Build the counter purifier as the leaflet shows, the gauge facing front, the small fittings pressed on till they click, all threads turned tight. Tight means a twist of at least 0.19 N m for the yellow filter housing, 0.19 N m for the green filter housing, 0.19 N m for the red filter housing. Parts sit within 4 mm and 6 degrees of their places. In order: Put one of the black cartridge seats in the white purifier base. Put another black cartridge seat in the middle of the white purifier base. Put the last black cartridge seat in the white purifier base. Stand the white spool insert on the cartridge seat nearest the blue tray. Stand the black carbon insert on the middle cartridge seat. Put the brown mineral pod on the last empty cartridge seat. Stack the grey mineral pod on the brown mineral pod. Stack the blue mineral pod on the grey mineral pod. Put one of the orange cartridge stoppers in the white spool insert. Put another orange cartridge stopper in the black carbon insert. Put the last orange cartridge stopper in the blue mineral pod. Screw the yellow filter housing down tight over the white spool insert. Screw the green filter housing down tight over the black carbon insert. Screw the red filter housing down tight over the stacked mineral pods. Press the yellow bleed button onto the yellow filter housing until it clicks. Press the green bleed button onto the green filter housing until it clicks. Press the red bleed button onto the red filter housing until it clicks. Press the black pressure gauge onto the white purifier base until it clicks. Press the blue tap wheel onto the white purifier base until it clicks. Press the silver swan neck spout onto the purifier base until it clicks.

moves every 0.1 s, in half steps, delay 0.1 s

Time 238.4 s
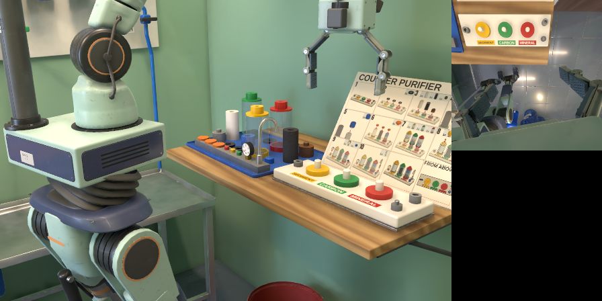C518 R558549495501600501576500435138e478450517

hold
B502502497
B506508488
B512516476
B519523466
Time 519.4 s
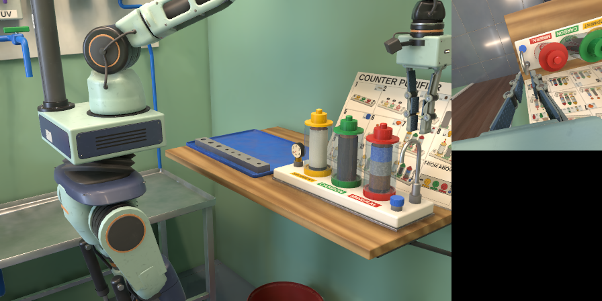C518 R599565499501600500443501582020e514488520

R419440468
R409460463
R403472462
R405486462
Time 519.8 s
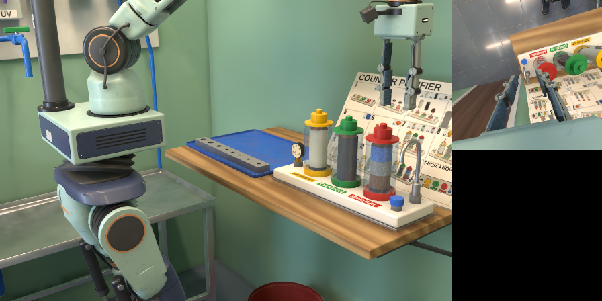C518 R583551493501600500444501583053e500469521

R413498467
R438508477
R463514485
R483510493
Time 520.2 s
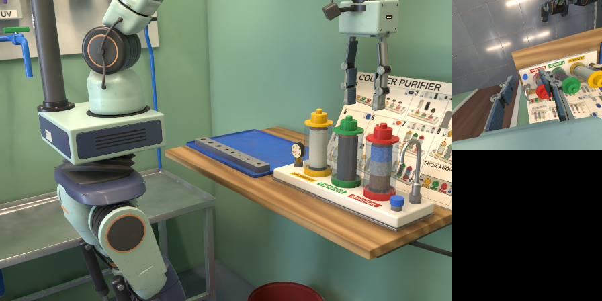C518 R565550486501600500444501583060e488457520

hold
hold
hold
hold
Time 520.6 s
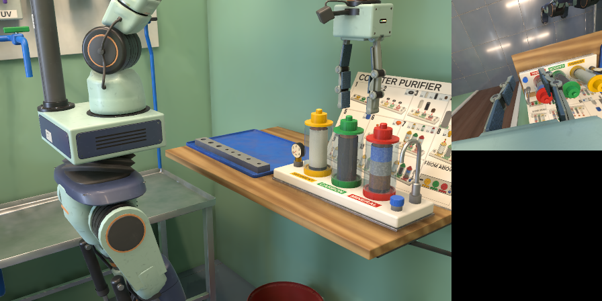C518 R563552485500600500444500583060e487456520

hold
hold
hold
hold
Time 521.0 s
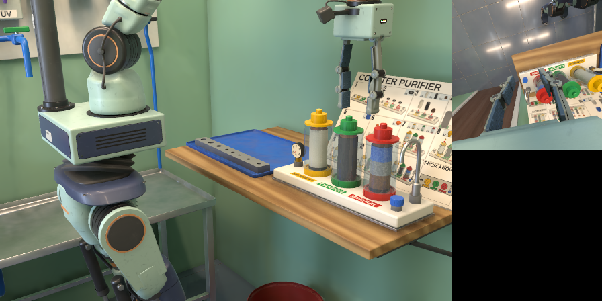C518 R563552485500600500444500583060e487456520

hold
hold
hold
hold
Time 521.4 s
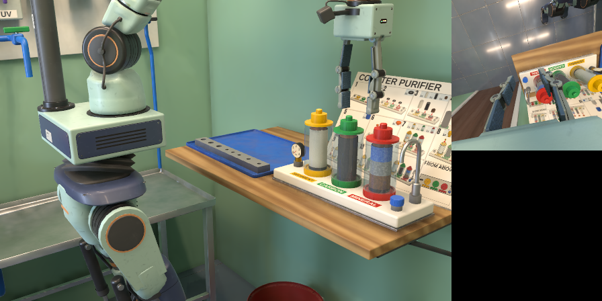C518 R563552485500600500444500583060e487456520

done
